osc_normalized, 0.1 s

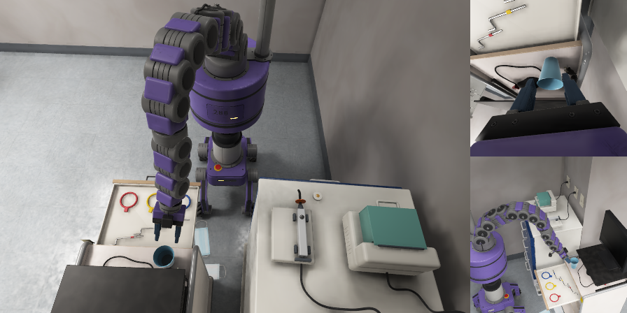R 639 -182 876, 50 -16 -85, 6 99 -15, 53. Base. Camera 909 28 1813, -53 1 -85, -1 100 2

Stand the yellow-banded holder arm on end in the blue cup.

[-0.024, -0.004, -0.005, -0.035, 0.085, 0.074, 0.32, 0.000, 0.000, 0.000]
